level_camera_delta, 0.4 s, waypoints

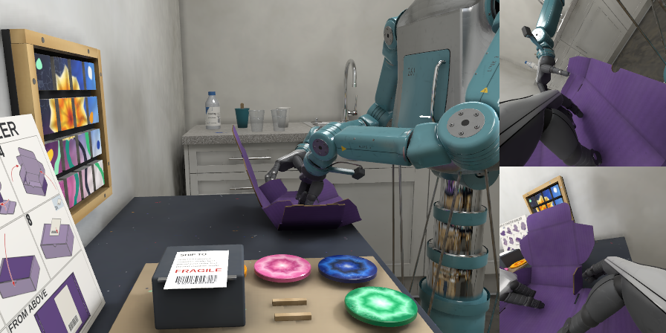R 110 270 1154, 3 57 -82, -100 2 -2, 96, tips 15 -9 124, 21 102 125, 4 102 125. L 125 306 998, -29 96 0, 2 1 -100, 45, tips 12 -7 124, 14 -90 125, 7 -44 72. Base. Camera 322, 0 18 98, 100 2 0

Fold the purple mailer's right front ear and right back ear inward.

R480475499468502493500t500501500i500499500m500500500 L501513495499500498504t504503500i501499500m500500499 B500500500
